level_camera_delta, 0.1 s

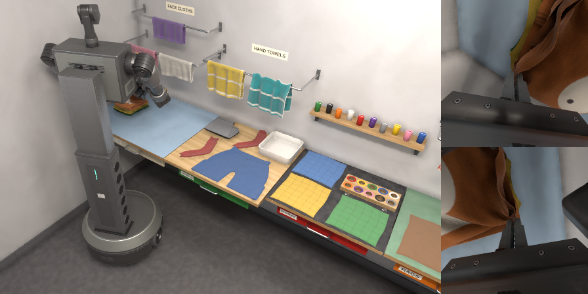R -527 1242 2253, 6 88 47, 52 -43 74, 4. L -638 1240 2336, -4 92 40, -37 36 -86, 5. Base. Camera 2112, 2 60 80, 100 -3 0

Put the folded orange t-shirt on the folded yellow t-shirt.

R506512508502500499502 L506510509501500499495 B500500500
